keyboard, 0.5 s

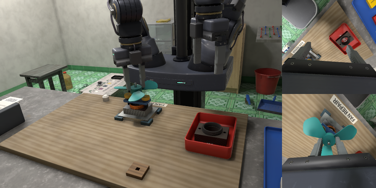R -41 257 672, 0 100 0, 95 0 31, 36. L 166 188 605, 0 100 0, 27 0 -96, 100. Base. Camera 386, -4 40 92, 100 9 0

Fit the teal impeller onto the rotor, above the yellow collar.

R> r4 x11
